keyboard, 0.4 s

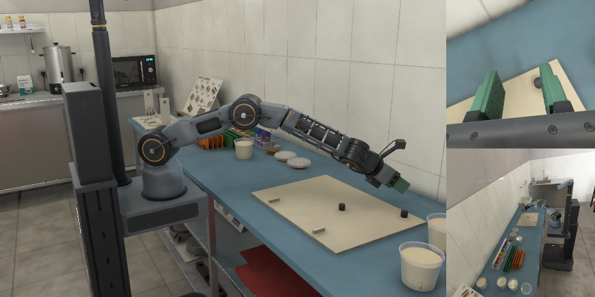R 519 478 1102, 79 60 12, 16 0 -99, 46. Base. Camera 1390, -1 30 95, 100 4 0

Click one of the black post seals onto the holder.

> d21 f18 s19 e3 l1
